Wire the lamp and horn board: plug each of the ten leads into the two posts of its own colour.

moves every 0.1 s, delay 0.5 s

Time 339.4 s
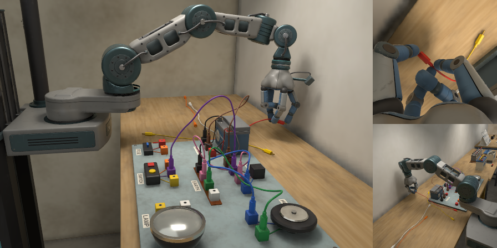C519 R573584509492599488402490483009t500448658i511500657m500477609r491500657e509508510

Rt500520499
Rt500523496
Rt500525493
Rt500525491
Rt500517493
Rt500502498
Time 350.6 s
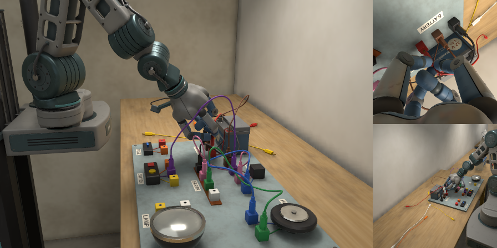C519 R518579464556576532569435534000t500480657i510500657m500477609r490500657e437475449

hold
hold
R501502500500499501500
R502504500500499502500
R502508500500500502500
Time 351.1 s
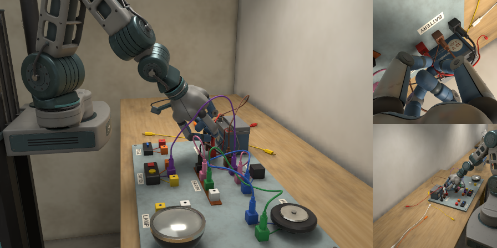C519 R518580464556576532568435534000t500480657i510500657m500477609r491500657e438476449

R501510500t500500501
R499512500r503500498
R499514501t500499501i496500499r505500498
R500514501i494500498r506500497
R500515501t500500499i490500496r508500497
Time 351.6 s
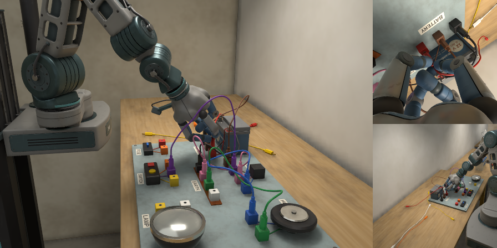C519 R519581464555577533569437534000t500480657i510500657m500477609r491500657e439476449

R500510500i487500494r511500495
R500510501t500501498i484500492r512500495
hold
hold
Rt500488501i509500500r491500500
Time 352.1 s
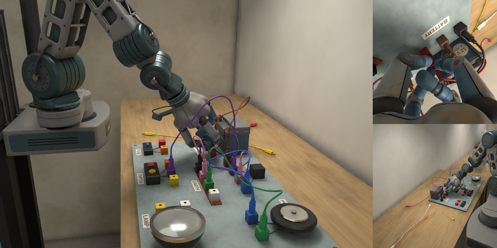C519 R519584464555577533569436534000t500479658i511500658m500477609r490500657e443477447

Rt500481500
Rt500480500i509500500r491500500
Rt500477499i509500499r491500499
Rt500485500i506500500r492500500
Ri502500500r496500500
Rt500498501
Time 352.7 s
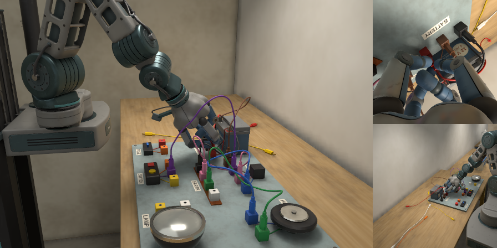C519 R519585464555577533569436534000t500474657i513500657m500477609r488500657e444478447

Rt500497502
Rt500496502r501500500
Rt500495502
Rt500494502r501500501
Rt500493501
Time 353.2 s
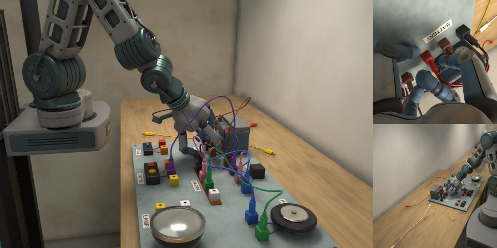C519 R519587464554578533570437534008t500450656i523500657m500477609r477500657e444478447

R500501499t500493500
R497498498t500492498
R492492495t500493497
R486482492t500496497e472495500
R484473491500501501500t500503499e463493503
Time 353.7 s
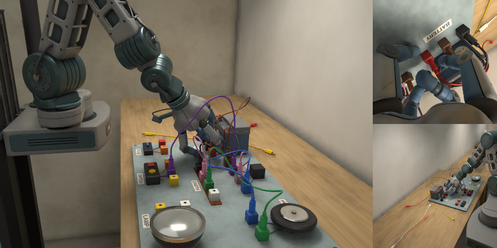C519 R519586464554578533570437534008t500450659i522500657m500477609r478500657e444478447

R487465496502507507500t500505501
R494461504504514514500t500505502
R504464514504520519500
R512470521504524522500
R518475526504528522500
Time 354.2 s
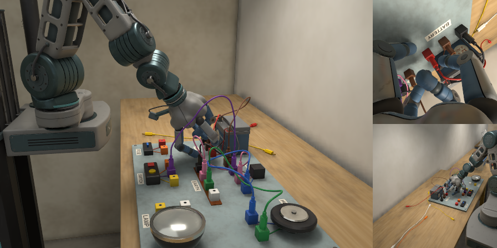C519 R515581462554578532570437534015t500443656i522500657m500477609r478500658e433476448

R520478528503530521500
R521480531502532519500
R522484534502534517500
R525489538503536514500
R526494540503538512500
